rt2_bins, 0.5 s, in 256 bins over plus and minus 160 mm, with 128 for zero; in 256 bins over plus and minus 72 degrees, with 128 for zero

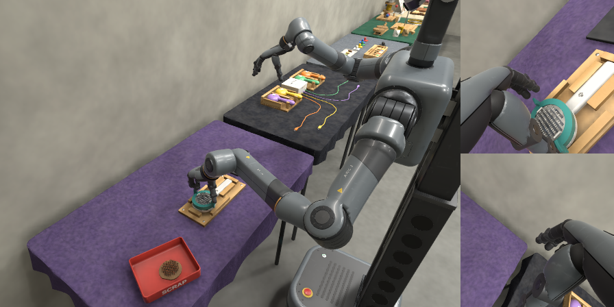R 572 -166 335, 0 0 -100, 100 0 0, 96, tips 17 -13 122, 29 106 124, 6 107 125, -18 107 121. L 547 336 81, 0 -1 -100, -96 28 0, 93, tips 17 8 123, 29 -101 125, 6 -102 124, -13 -40 66. Camera 55 984 825, 42 -70 -58, -85 -53 2

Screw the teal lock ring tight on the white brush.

0 128 128 128 128 128 128 0 128 128 128 128 128 128 128 128 128 128 128 128 128 128 128 128 128 229 9 128 128 128 128 128 128 128 128 128 128 128 128
